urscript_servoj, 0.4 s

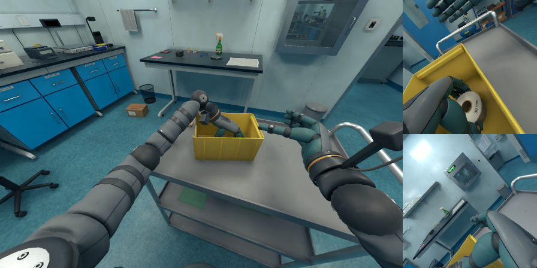R joints 41 41 -32 142 12 -75 134, 474 -73 1065, 61 78 -12, 78 -62 -2, 96, tips 15 -12 123, 21 106 124, 4 106 125, -13 107 122, -28 104 102. L joints 65 17 -37 62 80 -89 -40, 525 42 874, -12 -11 -99, -28 96 -7, 59, tips 16 -9 124, 21 -83 125, 5 -83 125, -12 -82 122, -28 -79 109. Torso joints 625. Camera 134 26 1274, 71 24 -66, 32 -95 0
servoj([0.7183, 0.7171, -0.5619, 2.4770, 0.2145, -1.3010, 2.3317]) # right
rq_move(0) # right
set_thumb([0.015, -0.012, 0.123]) # right
set_index([0.021, 0.106, 0.124]) # right
set_middle([0.004, 0.106, 0.125]) # right
set_ring([-0.013, 0.107, 0.122]) # right
set_little([-0.028, 0.104, 0.102]) # right
servoj([1.1424, 0.3000, -0.6509, 1.0901, 1.3922, -1.5493, -0.7028]) # left
rq_move(98) # left
set_thumb([0.016, -0.009, 0.124]) # left
set_index([0.021, -0.083, 0.125]) # left
set_middle([0.005, -0.083, 0.125]) # left
set_ring([-0.012, -0.082, 0.122]) # left
set_little([-0.028, -0.079, 0.109]) # left
set_torso([0.625])

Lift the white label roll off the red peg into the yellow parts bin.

servoj([0.7195, 0.7172, -0.5615, 2.4797, 0.2150, -1.3036, 2.3321]) # right
servoj([1.1372, 0.3029, -0.6506, 1.0948, 1.3908, -1.5471, -0.7025]) # left
rq_move(81) # left
set_thumb([0.016, -0.006, 0.124]) # left
set_index([0.020, -0.087, 0.125]) # left
set_middle([0.005, -0.087, 0.125]) # left
set_ring([-0.012, -0.085, 0.122]) # left
set_little([-0.028, -0.082, 0.109]) # left
